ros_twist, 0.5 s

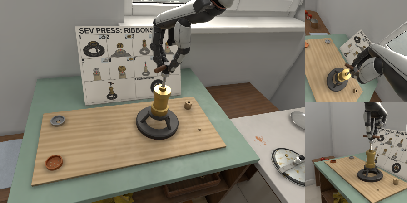R 762 -132 270, -1 0 -100, 95 31 0, 13, tips 21 47 176, 33 81 178, 8 82 178, -14 61 80, -31 59 72. Camera 343 163 559, 64 -40 -65, -46 -88 10

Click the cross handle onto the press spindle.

twist: {linear: {x: 0.001, y: 0.000, z: 0.011}, angular: {x: 0.00, y: 0.00, z: 0.00}}
gripper: {position: 0.000}
thumb: {thumb_x: 0.000, thumb_y: 0.000, thumb_z: 0.000}
index: {index_x: 0.000, index_y: 0.000, index_z: 0.000}
middle: {middle_x: 0.000, middle_y: 0.000, middle_z: 0.000}
ring: {ring_x: 0.000, ring_y: 0.000, ring_z: 0.000}
little: {little_x: 0.000, little_y: 0.000, little_z: 0.000}
